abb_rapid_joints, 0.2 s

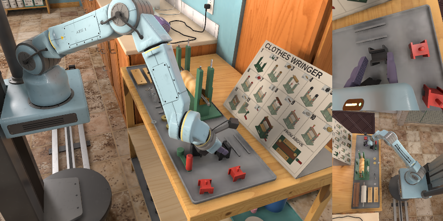R joints 39 60 -20 89 84 54 38, 553 -451 51, 71 -1 -71, -1 -100 0, 47. Torso joints 521. Base. Camera 176 -967 644, 28 76 -58, 94 -34 1
MoveAbsJ [39.4,59.7,-19.6,88.8,84.0,54.2,37.9], vmax, fine, tool0;
g_MoveTo 47.2;
Set_torso [521.5];
Set_base [0.0,0.0,0.0];

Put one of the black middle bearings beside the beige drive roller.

MoveAbsJ [39.4,60.0,-19.4,88.9,84.4,54.1,37.4], vmax, fine, tool0;
g_MoveTo 25.2;
Set_base [0.0,0.2,0.0];
